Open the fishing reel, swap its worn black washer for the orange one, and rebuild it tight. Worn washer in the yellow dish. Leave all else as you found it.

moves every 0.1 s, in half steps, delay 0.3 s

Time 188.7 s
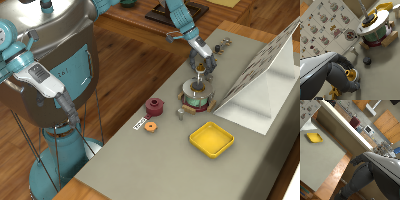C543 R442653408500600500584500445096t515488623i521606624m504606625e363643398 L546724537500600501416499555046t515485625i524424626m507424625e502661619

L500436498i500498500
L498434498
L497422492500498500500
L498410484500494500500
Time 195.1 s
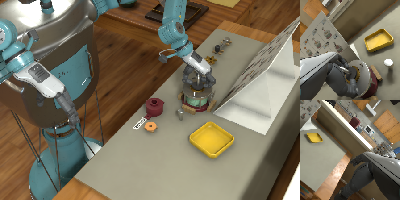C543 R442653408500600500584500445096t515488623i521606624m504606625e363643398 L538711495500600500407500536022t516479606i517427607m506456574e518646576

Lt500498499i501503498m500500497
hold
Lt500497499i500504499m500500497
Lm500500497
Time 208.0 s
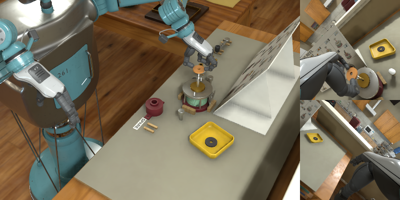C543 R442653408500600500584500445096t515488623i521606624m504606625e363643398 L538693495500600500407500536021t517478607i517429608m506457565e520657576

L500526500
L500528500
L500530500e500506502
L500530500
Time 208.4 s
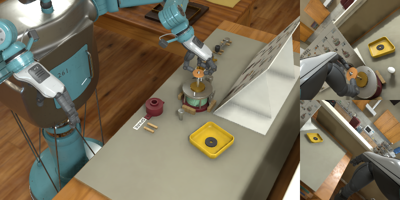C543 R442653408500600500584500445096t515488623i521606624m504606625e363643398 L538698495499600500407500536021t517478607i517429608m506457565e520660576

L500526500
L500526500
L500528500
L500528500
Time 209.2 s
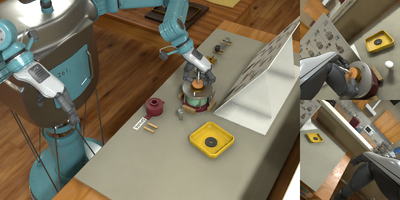C543 R442653408500600500584500445096t515488623i521606624m504606625e363643398 L538709495499600500407500536020t516478607i517429608m506457565e520664577

hold
Lt500499499i501503499
Lt500501500i500501500
Li500499500
L500498500t500502500i500498500
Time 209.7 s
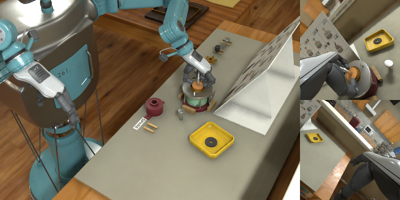C543 R442653408500600500584500445096t515488623i521606624m504606625e363643398 L538710495500600500407500536020t516478607i517429608m506457565e520665577

L500484500t500503500i500497500
L500468500t499503500i499496500
L500450500t498508504i498491503m500500504
L498440500t499507506i499491506m500500506
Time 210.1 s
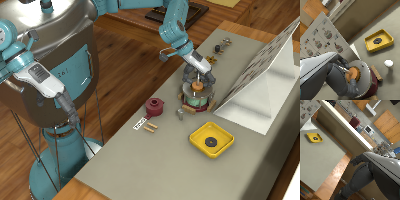C543 R442653408500600500584500445096t515488623i521606624m504606625e363643398 L538709495499600500407500536023t516480607i517428608m506457565e520664577

L500436500m500500506
L502438502t500502502i500498502m500500505e498468500
L505452525500502500500m500500504e495472524
L509468552500506500500
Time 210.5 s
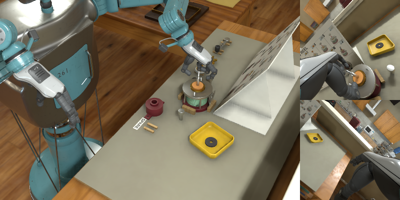C543 R442653408500600500584500445096t515488623i521606624m504606625e363643398 L538697495500600500407500536036t515488612i515418613m506457570e520659577

L514484580500508500500
L518496597500510500500
L519506605502512500500
L518512607502512500500
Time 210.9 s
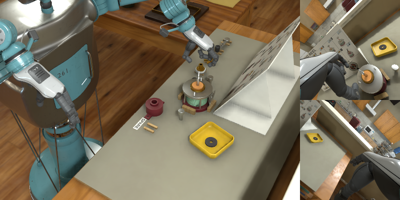C543 R442653408500600500584500445096t515488623i521606624m504606625e363643398 L540689505500600499408500539036t515489612i515418613m506457574e518656587

L517526601500512500500
L516546591500512502500
L513570568500510500500
L508588545500510500500
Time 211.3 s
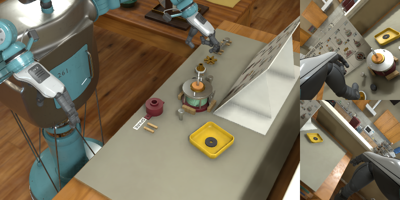C543 R442653408500600500584500445096t515488623i521606624m504606625e363643398 L544692527500600500412500547036t515489612i515418613m506457574e509661609

L503584523500510500500
L501566506500508500500
L500536500
L500512500
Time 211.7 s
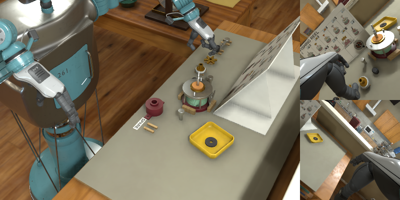C543 R442653408500600500584500445096t515488623i521606624m504606625e363643398 L546708537500600500416500554036t515489612i515418613m506457574e501665620

hold
hold
hold
hold
hold
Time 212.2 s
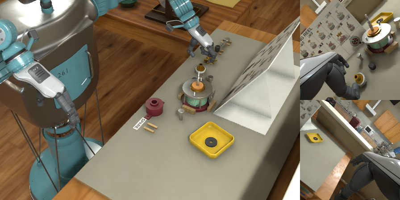C543 R442653408500600500584500445096t515488623i521606624m504606625e363643398 L546713537500600500416500555036t515489612i515418613m506457574e501666620

Lt500501501i500499502m500500501
Lt501505506i501493507m499499512
Lt502512511i504485511m499487534
Lt501518510i505480508m499456547
Lt500517505i506485504m501442537
Lt499511500i505493500m501452517
Lt499505499m501474502
Lm501490499
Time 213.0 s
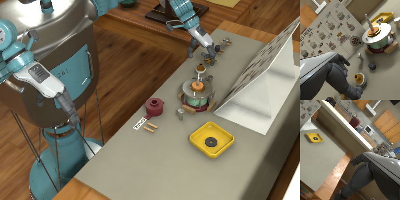C543 R442653408500600500584500445096t515488623i521606624m504606625e363643398 L546713537500600500416500555074t517504624i519398624m505432618e501666620

Li501497499
hold
hold
L500504498t500490501i500504500m500506500
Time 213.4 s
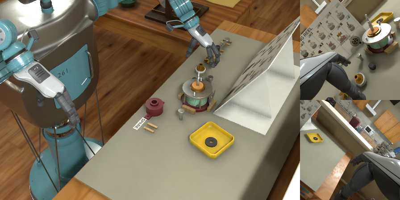C543 R442653408500600500584500445096t515488623i521606624m504606625e363643398 L546713537500600500416500555096t515512623i523398626m506394625e501666620

L502510498t500489501i500511500m500512500
L502514500t500487501m500512500
L500514500t500488500i501506499m500512500
L500514500t500488500i501507499m500512500
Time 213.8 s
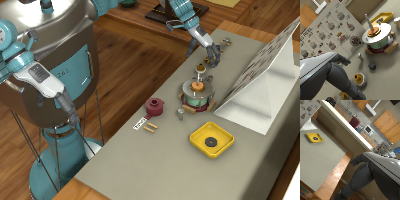C543 R442653408500600500584500445096t515488623i521606624m504606625e363643398 L546714537500600500417500555093t515507624i523400626m507397625e501666620

L500516500t500495500i500510500m500511500
L500516500t500495500i500504500m500505500
L500514500t499500500m499500500
L500514500t500495500i500501500m500501500
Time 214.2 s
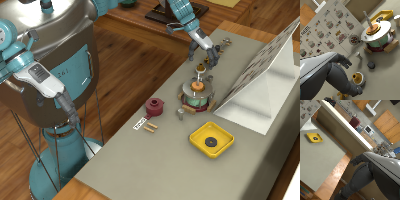C543 R442653408500600500584500445096t515488623i521606624m504606625e363643398 L546717537500600500417500555065t515492624i524412625m507413625e501667620

L500516500t500499500
L500516500t500498500i500501500
L500514500t500494500i500503500m500504500
L500514500t500499500i500501500m500501500
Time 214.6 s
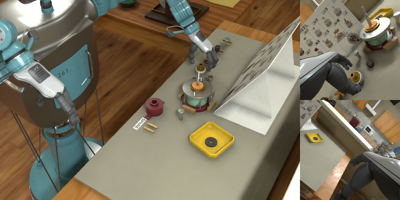C543 R442653408500600500584500445096t515488623i521606624m504606625e363643398 L546720537500600500416500555058t515489624i524415626m506416625e501668620

L500516500t500501500i500502500
L500514500
L500512500m500499500
hold
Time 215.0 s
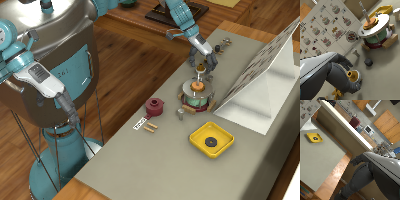C543 R442653408500600500584500445096t515488623i521606624m504606625e363643398 L546723537500600500417500555053t515486624i524417626m506419625e501668620

hold
hold
hold
hold
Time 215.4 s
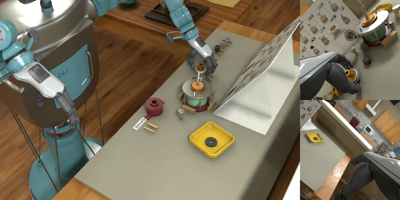C543 R442653408500600500584500445096t515488623i521606624m504606625e363643398 L546725537500600500416500555055t515488624i524418626m506418625e501669620

Lt500495500i500505500m500505500
hold
Lt500495500i500505500m500505500
Lt500496500i500505500m500505500
Lt500496500i500505500m500505500
Lt500501500i500506500m500505500
Lt500499500i500501500m500501500
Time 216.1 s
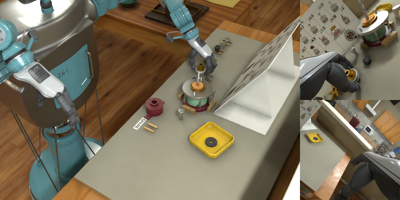C543 R442653408500600500584500445096t515488623i521606624m504606625e363643398 L546725537500600500416500555046t515484625i524423626m506423625e501669620

Lt500494499i500502499m500501499
Lt501491499m500501499
Lt501491499i500503499m500503499
hold
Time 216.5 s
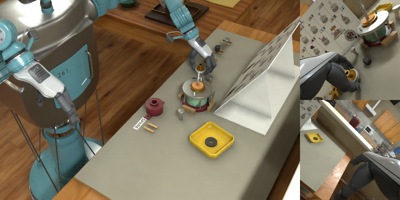C543 R442653408500600500584500445096t515488623i521606624m504606625e363643398 L546725537500600500416500555041t515483624i524427625m506426625e501669620

Lt500494499i499504500
hold
L500496500
L500490500
L500482500
L500476500t500495500i500503500m500502500
L500458500
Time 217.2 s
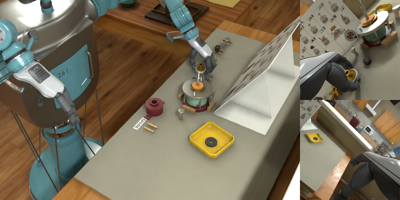C543 R442653408500600500584500445096t515488623i521606624m504606625e363643398 L546724537500600500416500555041t515482624i524427626m506426625e501668620

L500434498i500503499e502480498
L499412494502498500500t501494499m500503499
L498398488502494500500t501493499
L495398475500492500500t501491499i499505500m500505499
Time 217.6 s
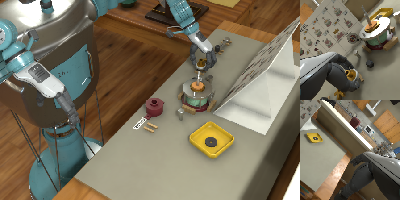C543 R442653408500600500584500445096t515488623i521606624m504606625e363643398 L546715537500600500416500555041t515482625i524427626m506426625e501666620

L493402461500490500500t501492499
L490420438500488500500
L485442415500488500500
L483470401500488500500e549474401
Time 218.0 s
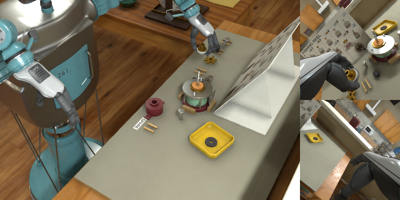C543 R442653408500600500584500445096t515488623i521606624m504606625e363643398 L545694532500600500414500550040t515482625i524427626m506426625e506662614

L481490395500488500500e542476396
L481498395500488500500e534482395
L481500397500490500500e524482392
L485510417500492500500
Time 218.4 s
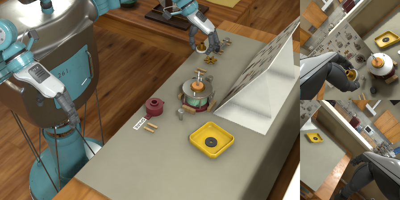C543 R442653408500600500584500445096t515488623i521606624m504606625e363643398 L542686513500600500409500542040t515482625i524427626m506427625e516656594

L489516444500494500500
L493512473
hold
L500500500498500498500
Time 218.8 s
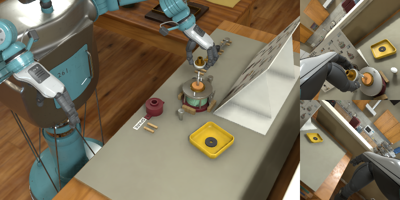C543 R442653408500600500584500445096t515488623i521606624m504606625e363643398 L538688495499600501407499536040t516482625i524427626m506427625e520654576

hold
hold
hold
hold
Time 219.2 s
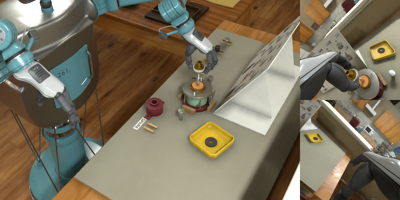C543 R442653408500600500584500445096t515488623i521606624m504606625e363643398 L538689494500600500407500536040t516482625i524427626m506427625e520655575

L500502500
L500506498
L500512498
L500516500
L500520502
L500524500
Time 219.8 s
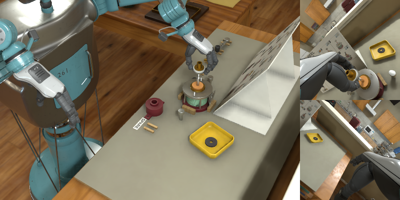C543 R442653408500600500584500445096t515488623i521606624m504606625e363643398 L538690494500600500407500536040t516482625i524427626m506427625e520655575

L500526500
L500528500
L500528500
L500530500
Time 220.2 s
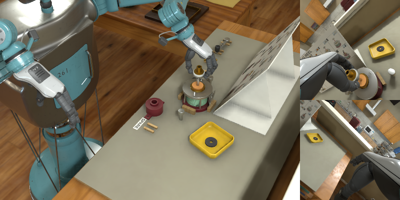C543 R442653408500600500584500445096t515488623i521606624m504606625e363643398 L538695494500600500407500536040t516482625i524427626m506427625e520658576

L500526500
L500520500
L500520500t499492499i500504499m500504499
L500522500
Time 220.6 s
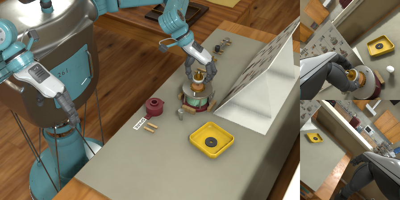C543 R442653408500600500584500445096t515488623i521606624m504606625e363643398 L538701494500600500407500536040t516482625i524427626m506427625e520661576

L500520500
L500512500
L500506500
hold
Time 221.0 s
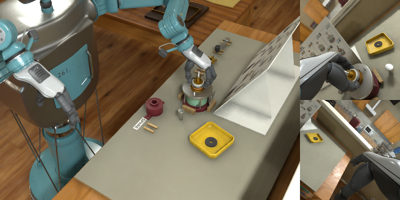C543 R442653408500600500584500445096t515488623i521606624m504606625e363643398 L538705494500600500407500536040t514482625i524428626m507427625e520663576

hold
Lt501494499i500503499m500503499
Lt500498500i500501500m500501500
Lt500501500i500499500m500499500
Lt500501500i500499500m500499500
Lt500502500i500498500m500498500
L500498500t500502500i500497500m500497500
L500484500t500505500i500493500m500494500e500484500
L500468500t501509500i500488500m500490500
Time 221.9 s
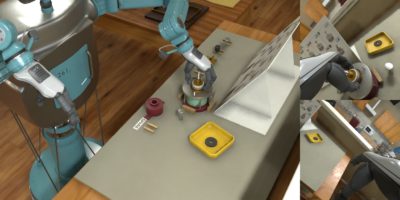C543 R442653408500600500584500445096t515488623i521606624m504606625e363643398 L538706494500600500407500536044t514484625i524426626m507425625e520664576

L500452500t501514500i500485500m500486500
L500442500t501513500i499486500m500486500
L500438500t500508500
L496442499
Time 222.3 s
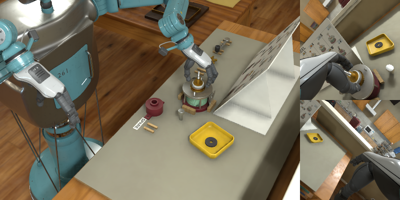C543 R442653408500600500584500445096t515488623i521606624m504606625e363643398 L538700494500600500407500536064t515493625i524414626m507415626e520660576

L474456495500502500500
L451472488500506500500
L426488482502508500500
L406498478502510502500e498484466
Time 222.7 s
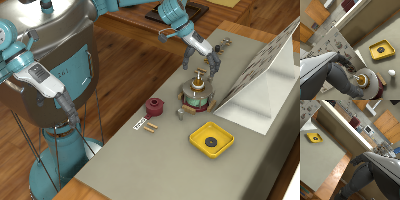C543 R442653408500600500584500445096t515488623i521606624m504606625e363643398 L536688493500600500407500537081t515501625i523405626m507405626e520655574

L398506475500512500500e497484459
L398514475500512500500
L408534478500512502500
L420556480500512502500
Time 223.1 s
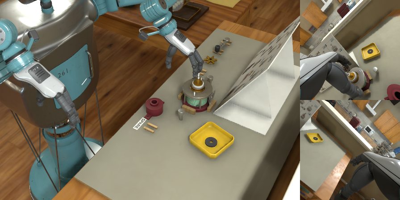C543 R442653408500600500584500445096t515488623i521606624m504606625e363643398 L518687489500600500410500543081t515501625i523405626m507405626e520652568

L443578487500510502500
L467590492500510500500
L486582496500510500500e502540498
L494562499500508500500
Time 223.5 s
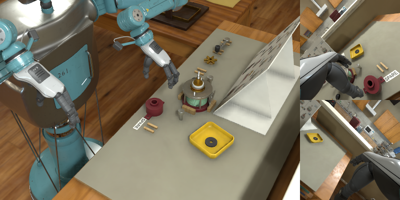C543 R442653408500600500584500445096t515488623i521606624m504606625e363643398 L501698485500600500414500550081t515501625i523405626m507405626e520656559

L498534502
hold
L502502500
hold
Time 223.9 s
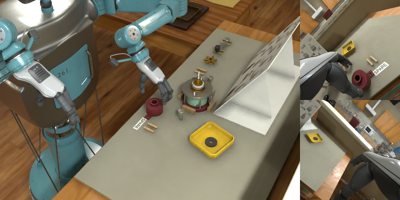C543 R442653408500600500584500445096t515488623i521606624m504606625e363643398 L499712484500600500416500555081t515501625i523405626m507405626e520663559

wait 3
L502514498t500497500i500503500m500505500
L502528498
L500540500i500503500m500505500
L500542500t500498500i500503500m500505500
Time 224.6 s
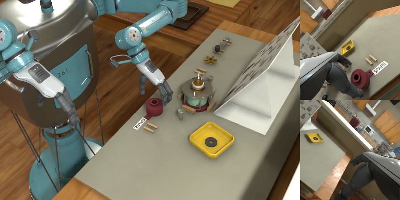C543 R442653408500600500584500445096t515488623i521606624m504606625e363643398 L500712484500600500416500555081t515501625i523405626m507405626e520664559

L500532500t500497500i500503500m500505500
L500518500i500503500m500505500
L500508500i500503500m500505500
L500504500500498500500t500497500i500503500m500505500
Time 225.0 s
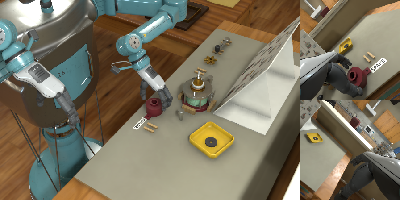C543 R442653408500600500584500445096t515488623i521606624m504606625e363643398 L500720484500600500416500555072t515497625i523410626m507412626e520669559

Li500503500m500505500
Li500503500m500506500
Lt500502500i500504500m500500499
hold
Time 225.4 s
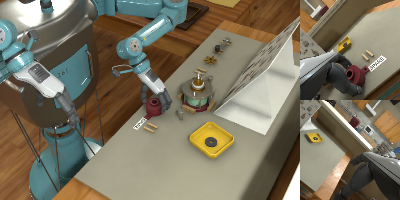C543 R442653408500600500584500445096t515488623i521606624m504606625e363643398 L500722484500600500416500554064t515495625i523413626m507418626e520670559

Li501504500
Lt500502499i501504499
Li500504500
Lt500501500i500505500
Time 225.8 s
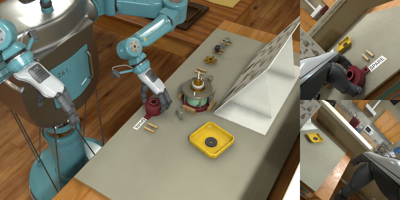C543 R442653408500600500584500445096t515488623i521606624m504606625e363643398 L500722484500600500416500554063t515496625i523417626m507419625e520670559

Li500505500
Li500502500
Lt500492500m500502500
Lt501486500i499503500m500504500
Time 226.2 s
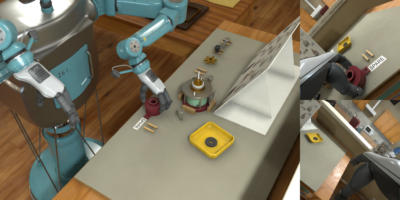C543 R442653408500600500584500445096t515488623i521606624m504606625e363643398 L500722484500600500416500554063t515498624i524422626m507419625e520670559

Lt501483500i499506499m500506499
Lt501487500i499508499
Lt501486499i499510498m500506499
L500498500
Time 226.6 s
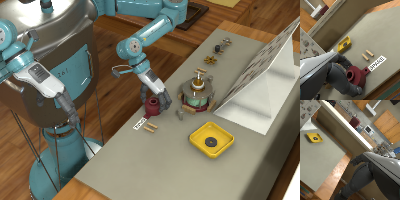C543 R442653408500600500584500445096t515488623i521606624m504606625e363643398 L500722484500600500416500554059t515494624i524421626m507420625e520670559

L500494500
L500488500t501486500i499509499
L500484500500502500500
L500478500
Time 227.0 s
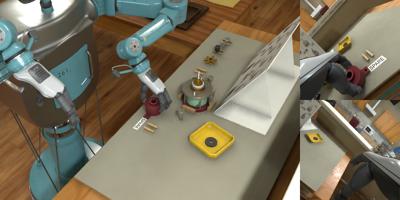C543 R442653408500600500584500445096t515488623i521606624m504606625e363643398 L500721484500600500416500554058t515494624i524422625m507421625e520669559

L500458500e502470502
L502436500e500458500
L504414501500496500500e500446502
L510402501500494500500
